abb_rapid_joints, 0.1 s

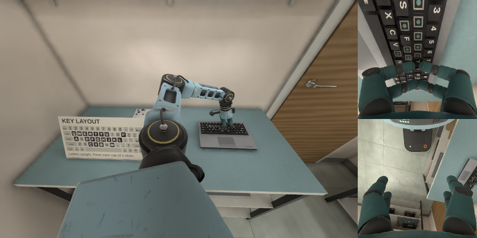R joints 144 19 -89 95 143 -101 -8, 285 -6 1236, 0 0 -100, 0 100 0, 112, tips 19 -66 131, 19 66 131, -19 66 131, -19 -66 131. L joints 86 83 -104 79 -81 57 68, 479 538 838, 26 -7 -96, 26 97 0, 5, tips 19 10 110, 19 -11 110, -19 -6 108, -19 6 108. Torso joints 669. Base. Head 77 42. Camera 71 84 1375, 16 72 -68, 98 -22 0
T_ROB_R: MoveAbsJ [144.0,18.7,-89.2,95.1,143.4,-101.4,-7.5], vmax, fine, tool0;
T_ROB_R: g_MoveTo 111.7;
T_ROB_R: Set_thumb [18.6,-65.8,131.2];
T_ROB_R: Set_index [18.6,65.7,131.2];
T_ROB_R: Set_middle [-18.6,65.7,131.2];
T_ROB_R: Set_ring [-18.6,-65.7,131.2];
T_ROB_L: MoveAbsJ [86.0,82.6,-104.5,79.0,-80.8,56.8,68.4], vmax, fine, tool0;
T_ROB_L: g_MoveTo 5.1;
T_ROB_L: Set_thumb [18.6,9.9,109.6];
T_ROB_L: Set_index [18.6,-11.4,109.9];
T_ROB_L: Set_middle [-18.6,-5.9,108.1];
T_ROB_L: Set_ring [-18.6,6.5,107.9];
Set_torso [668.6];
Set_base [0.0,0.0,0.0];
Set_head [77.3,42.4];

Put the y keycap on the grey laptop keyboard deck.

T_ROB_L: MoveAbsJ [85.6,82.5,-104.6,78.8,-80.4,56.1,68.0], vmax, fine, tool0;
T_ROB_L: g_MoveTo 0.0;
T_ROB_L: Set_thumb [18.6,7.9,108.6];
T_ROB_L: Set_index [18.6,-6.4,106.9];
T_ROB_L: Set_middle [-18.6,-4.9,108.1];
T_ROB_L: Set_ring [-18.6,5.5,108.0];
Set_base [0.0,0.1,0.0];
